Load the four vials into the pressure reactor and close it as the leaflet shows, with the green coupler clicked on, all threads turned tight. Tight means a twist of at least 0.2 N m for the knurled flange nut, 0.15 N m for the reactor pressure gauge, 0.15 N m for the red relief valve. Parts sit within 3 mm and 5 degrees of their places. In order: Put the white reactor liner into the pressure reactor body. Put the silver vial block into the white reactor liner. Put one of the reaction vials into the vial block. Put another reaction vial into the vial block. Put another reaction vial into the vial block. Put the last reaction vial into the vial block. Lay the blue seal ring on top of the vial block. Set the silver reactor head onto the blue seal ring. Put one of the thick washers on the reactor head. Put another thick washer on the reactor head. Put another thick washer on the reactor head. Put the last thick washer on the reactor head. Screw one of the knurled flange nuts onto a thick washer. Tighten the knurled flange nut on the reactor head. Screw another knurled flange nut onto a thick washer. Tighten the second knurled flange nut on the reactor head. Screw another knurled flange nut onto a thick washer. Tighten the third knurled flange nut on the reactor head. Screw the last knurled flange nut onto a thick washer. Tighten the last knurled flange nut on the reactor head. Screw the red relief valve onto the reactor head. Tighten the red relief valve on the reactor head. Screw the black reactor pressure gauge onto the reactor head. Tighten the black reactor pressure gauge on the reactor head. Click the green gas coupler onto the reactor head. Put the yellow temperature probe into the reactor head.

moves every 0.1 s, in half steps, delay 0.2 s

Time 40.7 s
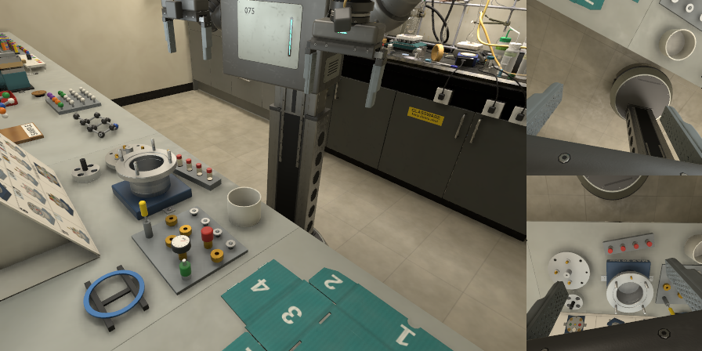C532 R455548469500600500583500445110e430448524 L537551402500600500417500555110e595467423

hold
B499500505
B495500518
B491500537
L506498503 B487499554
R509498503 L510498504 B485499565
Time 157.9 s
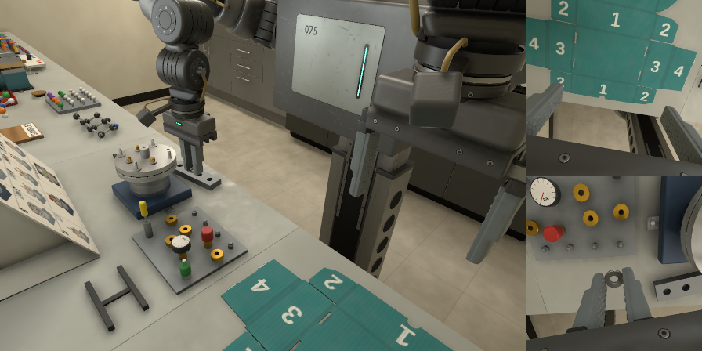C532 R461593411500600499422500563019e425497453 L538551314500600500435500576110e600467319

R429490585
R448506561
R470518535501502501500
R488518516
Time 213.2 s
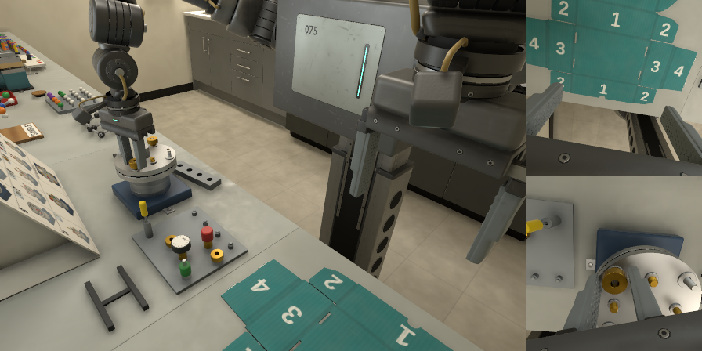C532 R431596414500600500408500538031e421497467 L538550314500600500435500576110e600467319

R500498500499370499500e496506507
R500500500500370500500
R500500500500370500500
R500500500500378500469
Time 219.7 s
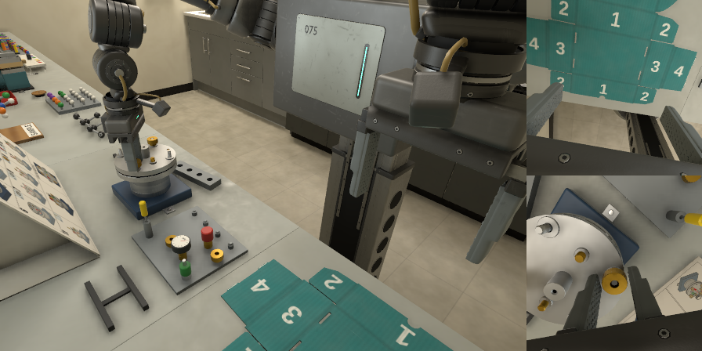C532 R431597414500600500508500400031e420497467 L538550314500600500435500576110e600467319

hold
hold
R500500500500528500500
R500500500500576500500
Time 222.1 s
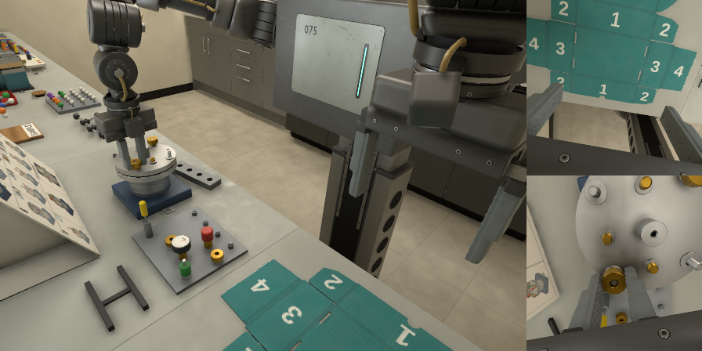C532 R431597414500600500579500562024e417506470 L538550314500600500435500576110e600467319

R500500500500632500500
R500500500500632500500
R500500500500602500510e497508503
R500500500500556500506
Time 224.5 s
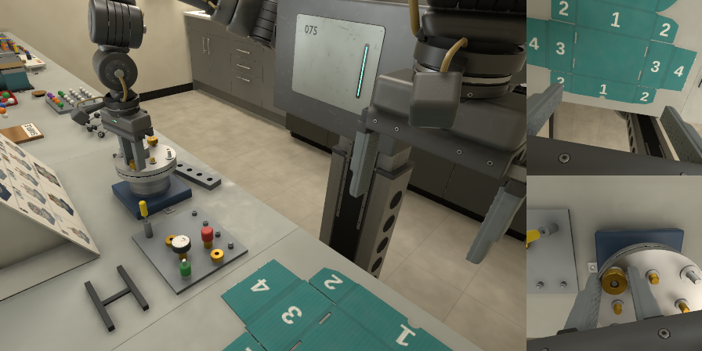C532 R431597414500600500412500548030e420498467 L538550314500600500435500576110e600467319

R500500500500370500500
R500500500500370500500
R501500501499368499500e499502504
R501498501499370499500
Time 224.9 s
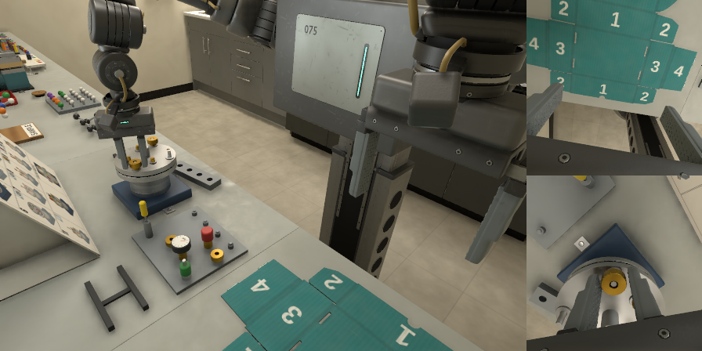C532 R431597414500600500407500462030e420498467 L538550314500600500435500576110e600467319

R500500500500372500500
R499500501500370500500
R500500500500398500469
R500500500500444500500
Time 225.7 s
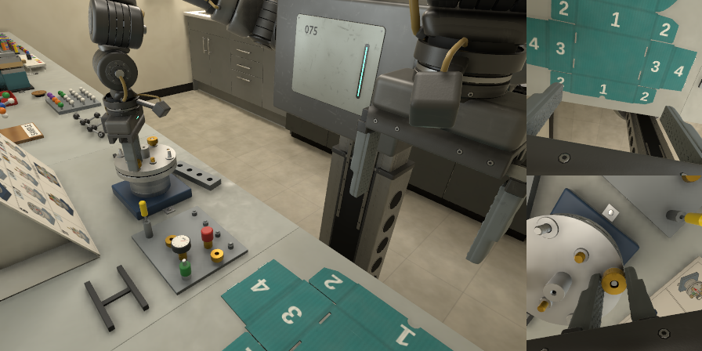C532 R431597414500600500508500400024e421497467 L538550314500600500435500576110e600467319

R500500500500528500500
R500500500500574500500
R500500500500612500500e496510502
R500500500500628500500
R500500500500630500500
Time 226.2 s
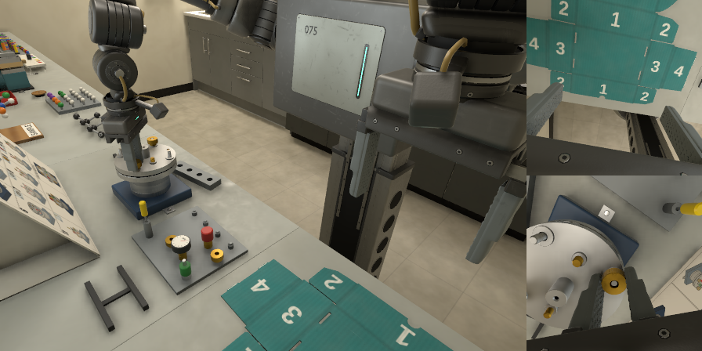C532 R431597414500600500476500403024e420498467 L538550314500600500435500576110e600467319

R500500500500630500500e494512503
R500500500500630500500
R500500500500630500500
R500500500500628500500
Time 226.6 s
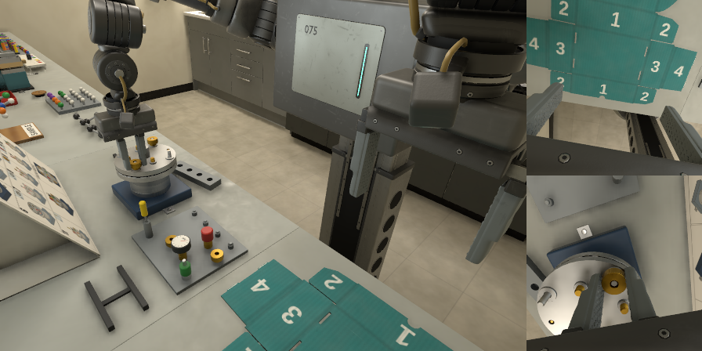C532 R431597414500600500409500458024e419500468 L538550314500600500435500576110e600467319

R500500500500630500500e497512500
R500500500500630500500
R500500500500630500500
R500500500500630500500e496512502
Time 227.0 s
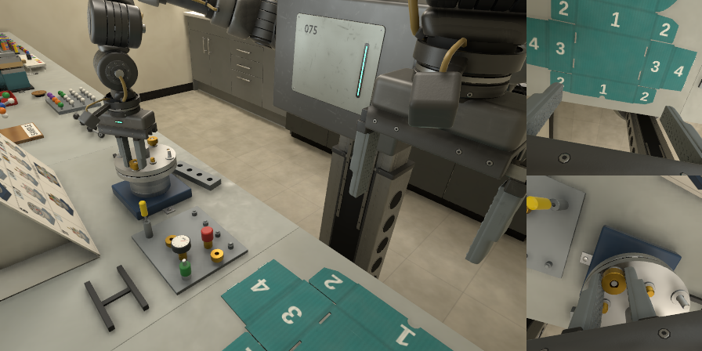C532 R431597414500600500410500544024e418503469 L538551314500600500435500576110e600467319

R500500500500630500500
R500500500501630499500
R500500500501632499500e501498499
R500500500500630500500e504488498
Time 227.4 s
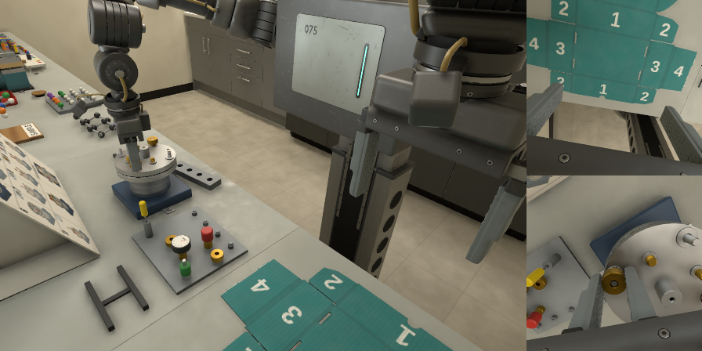C532 R431597414500600500478500598024e417506470 L538550314500600500435500576110e600467319

R500500500500630500500
R500500500500632500500e499508499
R500500500500634500500
R500500500500632500500e503490497
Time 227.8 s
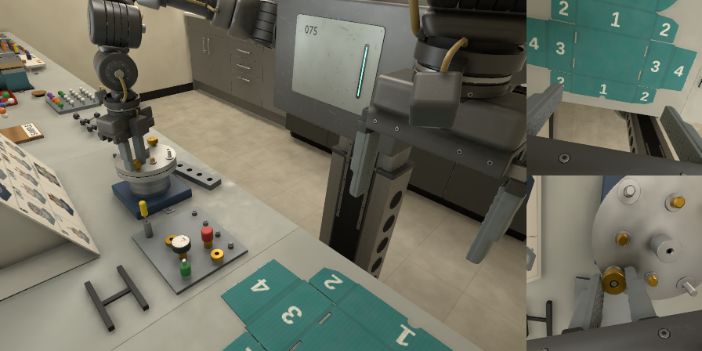C532 R431597414500600500562500578025e417506470 L538551314500600500435500576110e600467319

R500500500500632500500
R500500500500622500500e501496499
R500500500500600500500
R499500501500574500500
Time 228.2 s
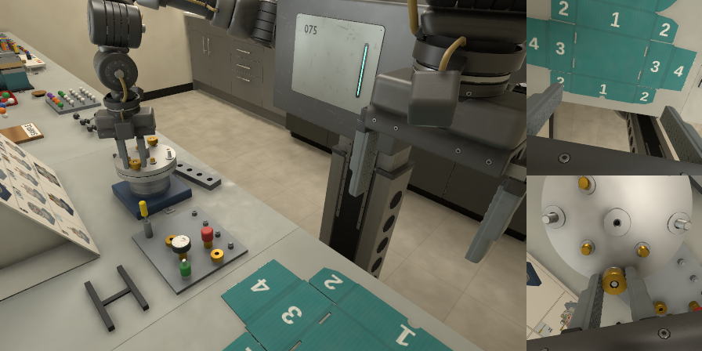C532 R431597414500600500600500501025e417506469 L538550314500600500435500576110e600467319

R501500501500546500500
R500500500500526500500
R500500500
hold
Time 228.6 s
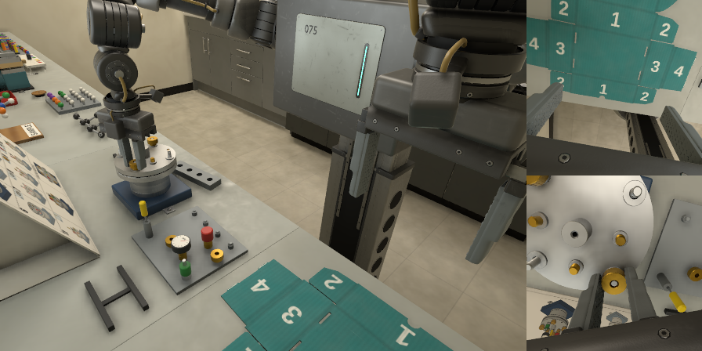C532 R431597414500600500592500460025e417506469 L538550314500600500435500576110e600467319

hold
R500500500500502500510
R500500500500502500506
hold
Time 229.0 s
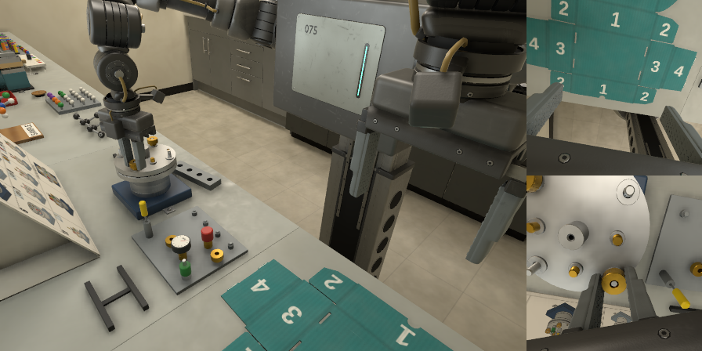C532 R431597414500600500590500456024e417507469 L538550314500600500435500576110e600467319

hold
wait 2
R500484500
R503466497500496500500e509472503
R512448484500478500500e519444491
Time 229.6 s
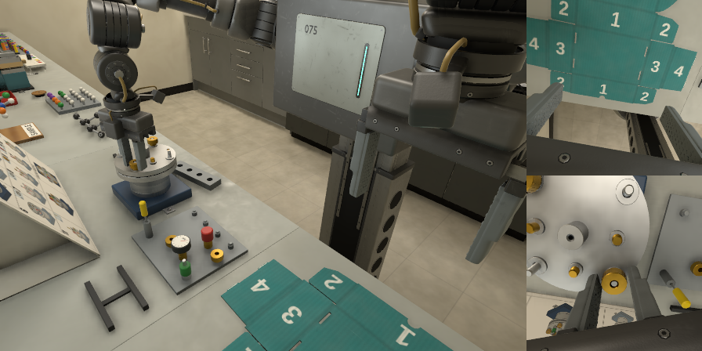C532 R431597414500600500590500456030e417507469 L538550314500600500435500576110e600467319

R524446471500454500504e527438474
R538468451500424500500e529454451
R549502439500404500500e527484430
R553524432500392500500e527500418
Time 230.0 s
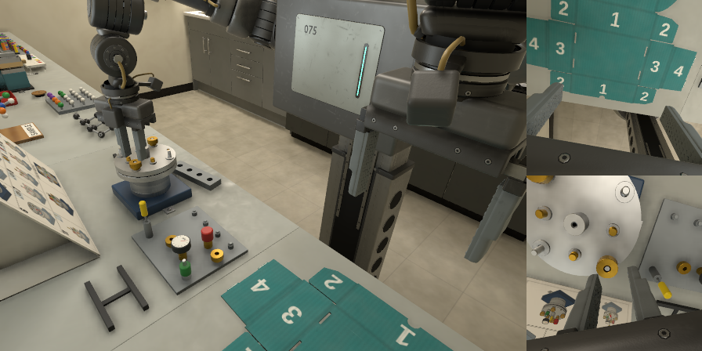C532 R434587410500600500597500475030e422496465 L538550315500600500435500576110e600467319

R551532430500390500500e530506415
R551534430500390500500e534512414
R554536433500392500500e537514417
R554546433500394500500e538522418
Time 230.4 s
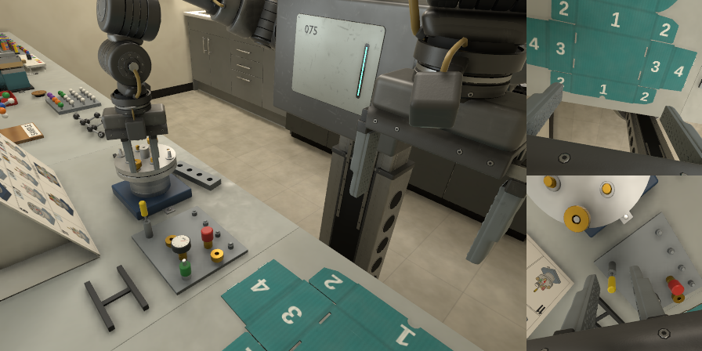C532 R444592397500600500588500547034e428497448 L538551314500600500435500576110e600467319

R549564439499402499500e537532422
R534584455499428499500
R519594474499458499500
R505578491499482501500
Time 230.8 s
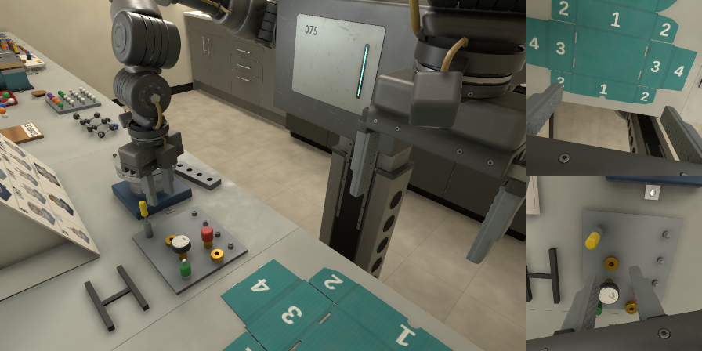C532 R454603384500600501537499593034e435503432 L538550314500600500435500576110e600467319

R500554500499494501500
R501526501
hold
hold
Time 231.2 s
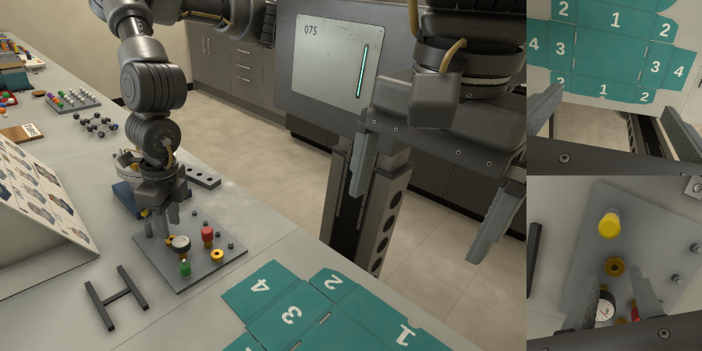C532 R455616382500600500524500597034e435511428 L538551314500600500435500576110e600467319

hold
hold
hold
hold
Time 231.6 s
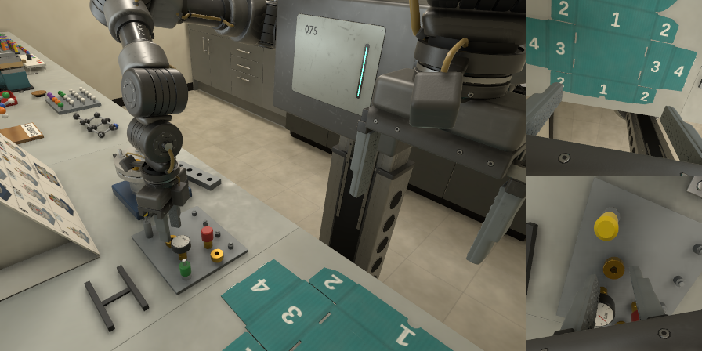C532 R456617382500600500525500597034e435512428 L538551314500600500435500576110e600467319

R499500501
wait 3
R499514501
R499528501
R499536501
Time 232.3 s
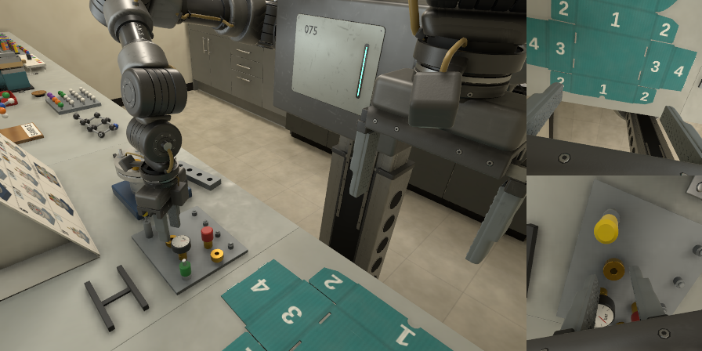C532 R455618382500600500525500597034e435512428 L538550314500600500435500576110e600467319

R497534500
R500522500
R500508500
hold
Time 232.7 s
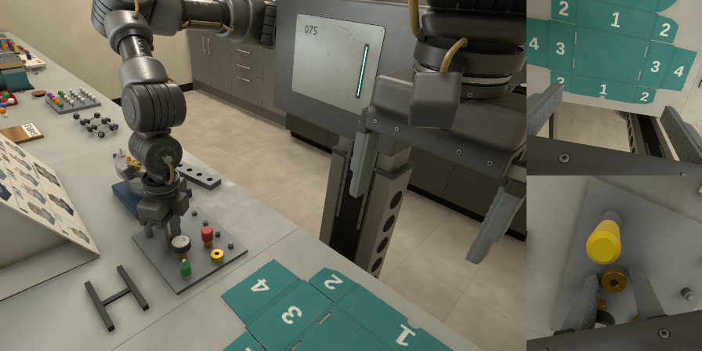C532 R455624382500600500525500597034e435517427 L538551314500600500435500576110e600467319

R500498500500500500465
hold
hold
hold
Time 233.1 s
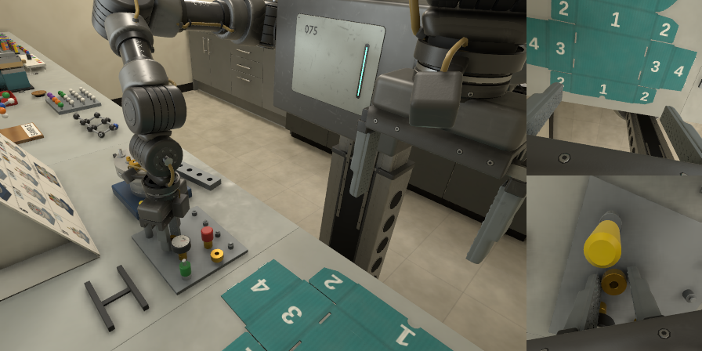C532 R455625382500600500525500597025e435518427 L538550314500600500435500576110e600467319

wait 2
R500482500
R499460501e502464507
R497426503500494500500e501440517
R495402509500486500500e501420528
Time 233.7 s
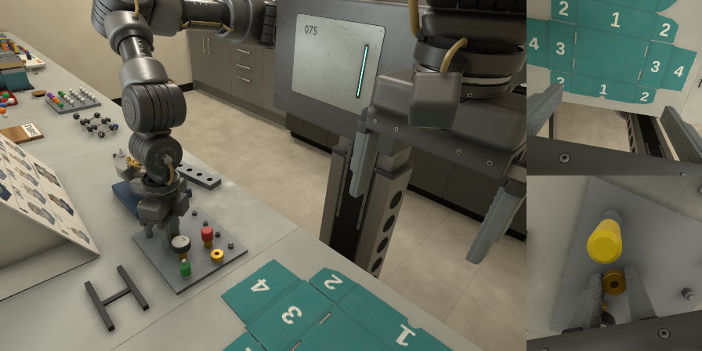C532 R455621382500600500525500597024e435515427 L538551314500600500435500576110e600467319

R485388519500464500500e499408542
R476390532500442500500e499406554
R465408544500416500500e497416562
R459430552500400500500e494430565
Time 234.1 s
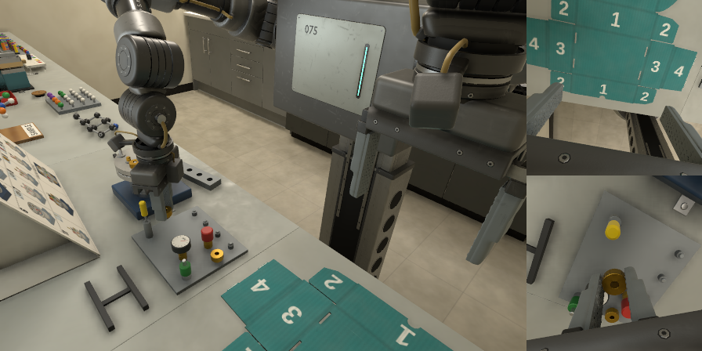C532 R453603384500600500508500600024e435503432 L538551314500600500435500576110e600467319

R454452558501390499500e483456569
R454470558500388500500e474478569
R451486558500384500500e468498566
R451492558500386500500e470504565
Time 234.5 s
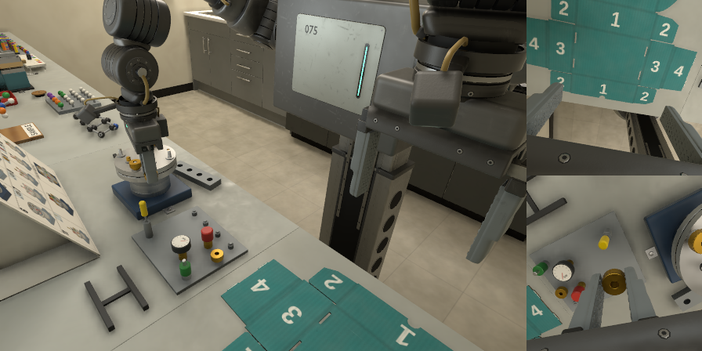C532 R444590396500600500435500576024e431488449 L538551314500600500435500576110e600467319

R451496561500384500500e466516566
R453498560500384500500e468516566
R451500558500384500500e471520566
R453500560500384500500e477518566
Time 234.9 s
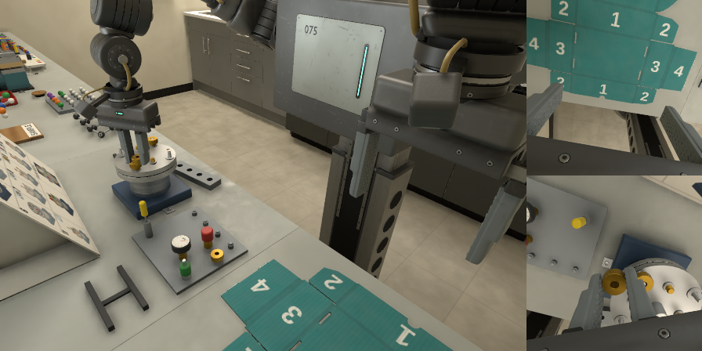C532 R434588408500600500400500508024e425490463 L538550314500600500435500576110e600467319

R454500558499384501500e478518567
R454500558499384501500e484514561
R452504557501386501500e482522563
R452506557501388501500e486522558
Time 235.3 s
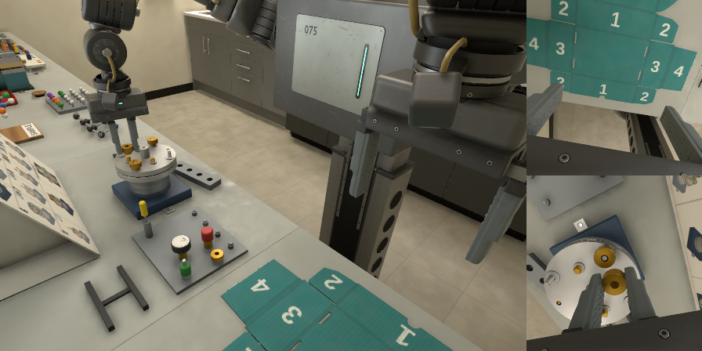C532 R426589418500600499419500442024e421493473 L538550314500600500435500576110e600467319

R463510545500408500500e490516546
R474512531500436500500e495506528
R488510516500466500500
R497504506
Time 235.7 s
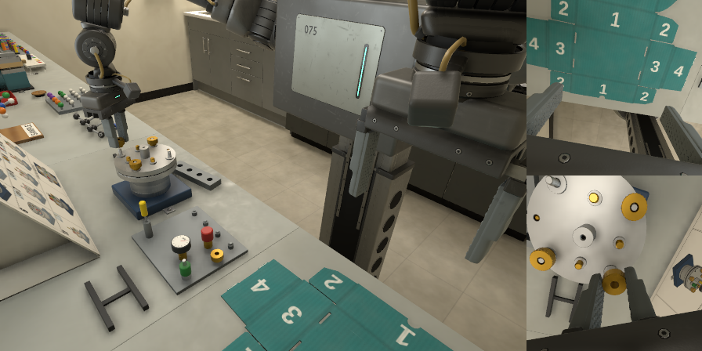C532 R417590429500600500475500403024e419497485 L538550314500600500435500576110e600467319

hold
R500498500
hold
hold
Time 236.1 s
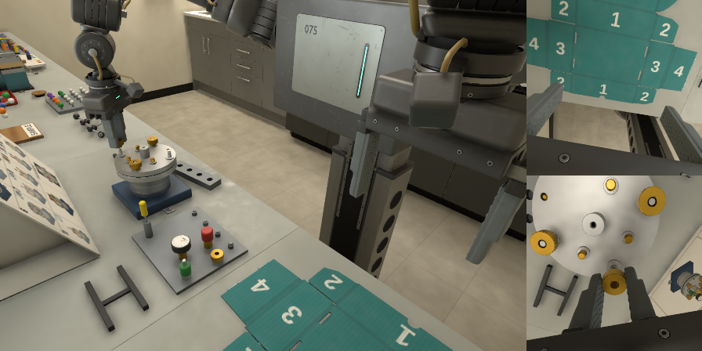C532 R416591430500600500484500401024e418497486 L538551314500600500435500576110e600467319

R500506500
R501512499
R500516500
R500516500
R500516500
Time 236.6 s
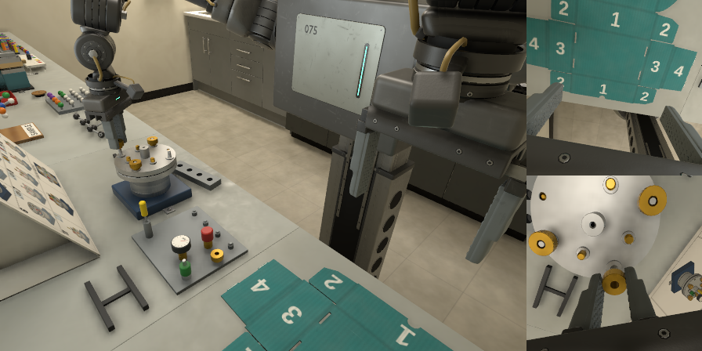C532 R416592430500600500484500401024e418498486 L538550314500600500435500576110e600467319

R500514500
R500508500
hold
hold
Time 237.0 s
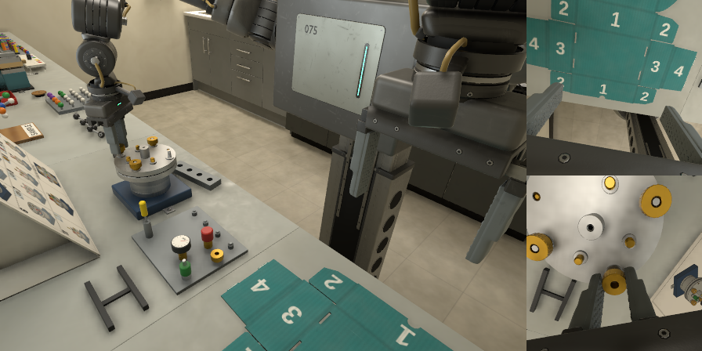C532 R416595430500600500484500401024e417500485 L538550314500600500435500576110e600467319

hold
R497502500500548500500
R497502500500598500500
R497502500501628501500e496510504
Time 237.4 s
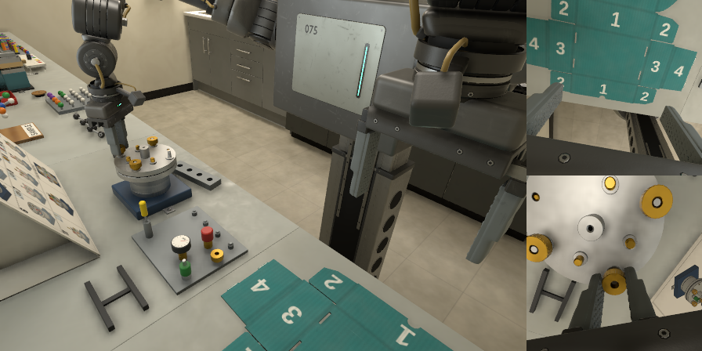C532 R417596430500600500482500402024e417500485 L538550314500600500435500576110e600467319

R497502500501632501500
R497502500501630501500
R497502500500630500500
R497502500500630500500e497510503
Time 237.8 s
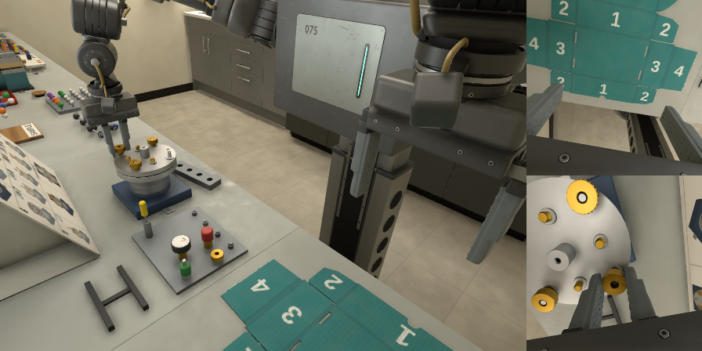C532 R416596430500600500409500458024e416503486 L538551314500600500435500576110e600467319

R496502502500630500500
R496502502500632500500
R497502503501632499500
R497502503501630499500e497508500
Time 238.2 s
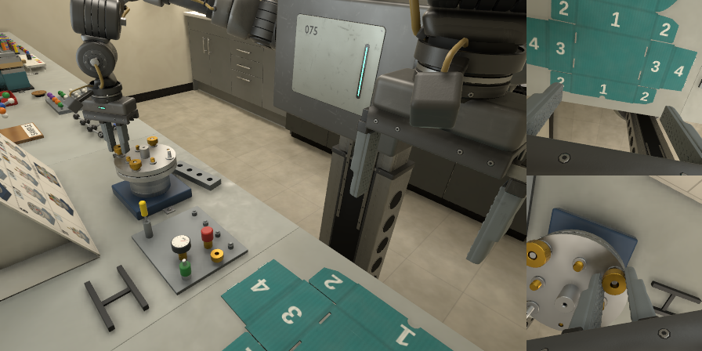C532 R416596430500600500411500545024e416505487 L538551314500600500435500576110e600467319

R497502503500630500500e500500500
R497502503500628500500e503490497
R497502503500630500500
R500502503500630500500e500502500
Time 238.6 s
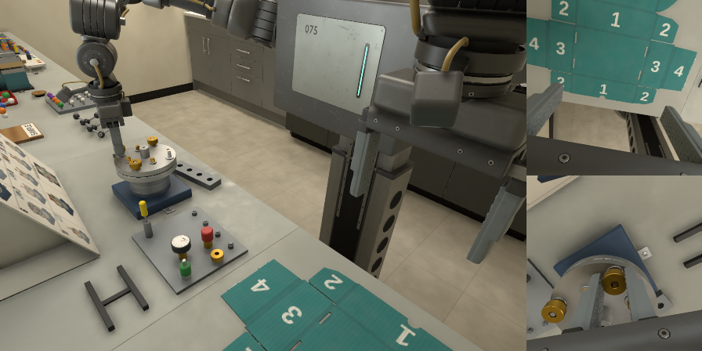C532 R416596430500600500479500598024e415506487 L538551314500600500435500576110e600467319

R500502503500630500500
R500502503500630500500e501496499
R500502503500630500500e503490497
R500502503500630500500
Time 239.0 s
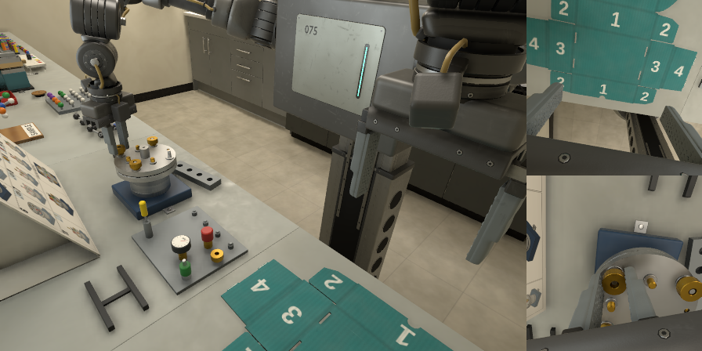C532 R416596430500600500564500577024e415506488 L538550314500600500435500576110e600467319

R500502503500630500500
R501502501499630499500e499508501
R500502500500630500500e503490497
R500502500500630500500
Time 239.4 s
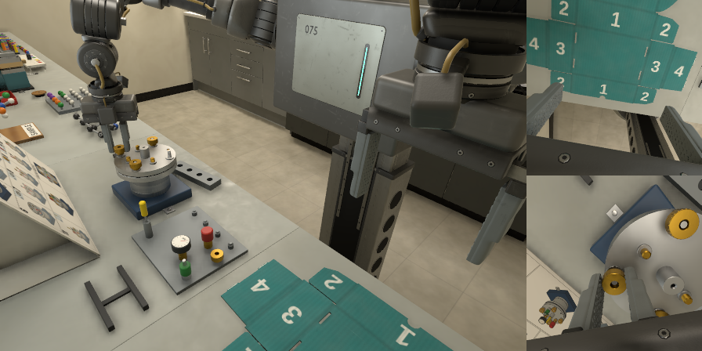C532 R416596430500600500599500510024e415506488 L538551314500600500435500576110e600467319

R500502500500620500510e499502501
R500502500500580500507
R499502501500534500500
hold
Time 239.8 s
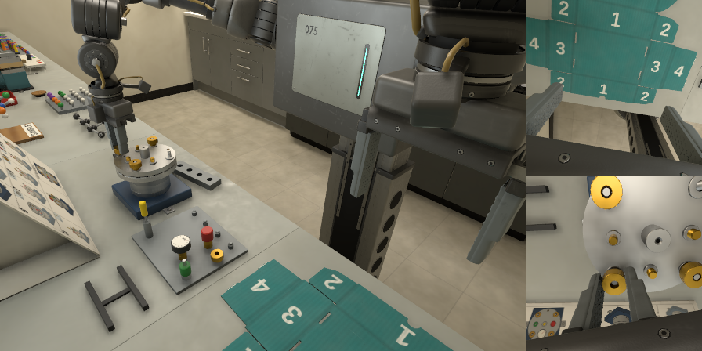C532 R416596430500600500570500429030e415506487 L538550314500600500435500576110e600467319

R500498500500492500500
R501498499500448500500
R501498499500404500500e503490497
R500500500500376500500
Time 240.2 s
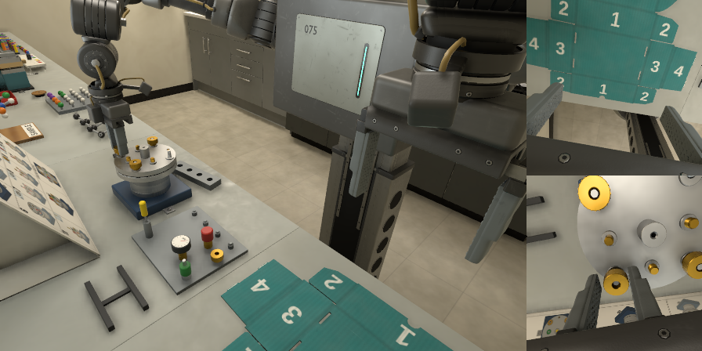C532 R416596430500600500576500435031e415506487 L538550314500600500435500576110e600467319

R500500500500370500500e504488496
R500500500500368500500
R500500500500370500500e504484498
R500500500500370500500
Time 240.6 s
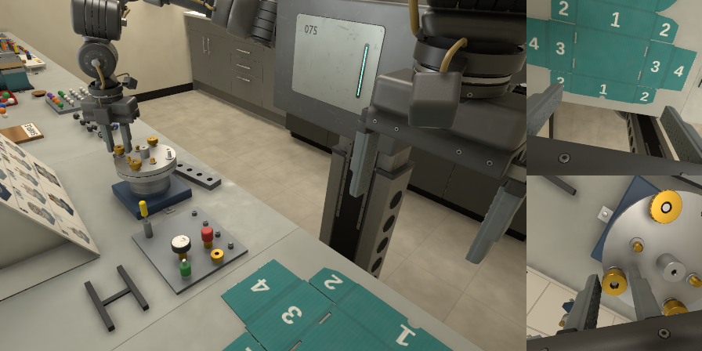C532 R416596430500600500600500506031e416505487 L538551314500600500435500576110e600467319

R500500500500372500500
R500500500500370500500e504488496
R500500500500372500500
R500498500500368500500e499504501
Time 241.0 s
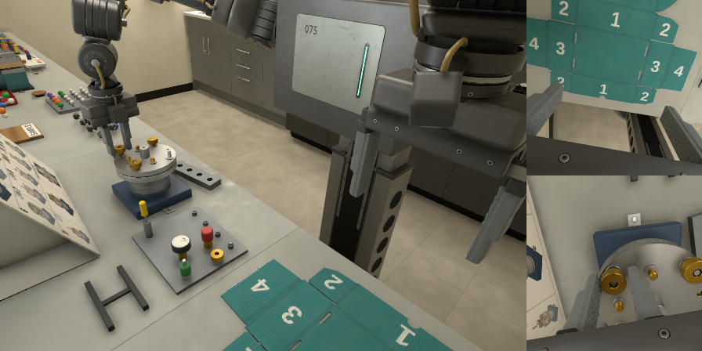C532 R416596430500600500549500587031e417502486 L538550314500600500435500576110e600467319

R500500500500368500500
R500500500500370500500e501496501
R500500500500370500500
R500498500500370500500e499502501
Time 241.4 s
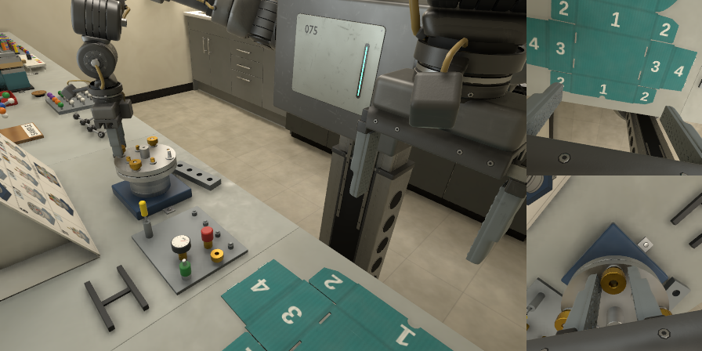C532 R416596430500600500473500596031e417502486 L538550314500600500435500576110e600467319

R500500500500370500500
R500500500499370499500
R500500500500370500500
R500500500500370500500e499504504
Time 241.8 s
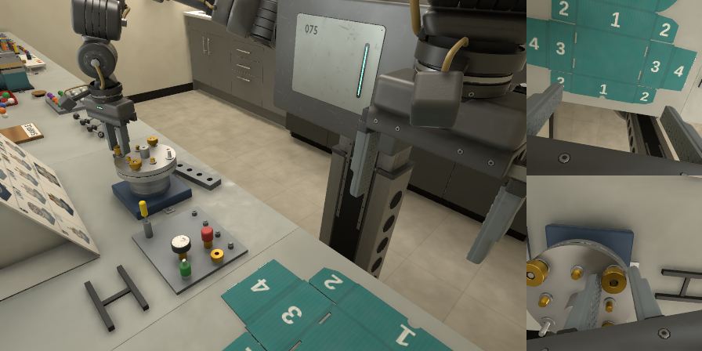C532 R416596430500600500404500528031e417502486 L538550314500600500435500576110e600467319

R500500500500372500500
R500500500499370499500
R499498499500378500469
R500500500500418500500
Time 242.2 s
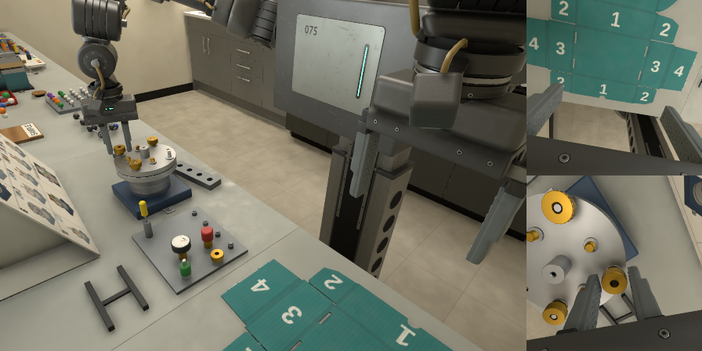C532 R416596430500600500418500443031e417502486 L538551314500600500435500576110e600467319

R500500500500466500500
hold
R500500500500508500500
R500500500500550500500e499500501
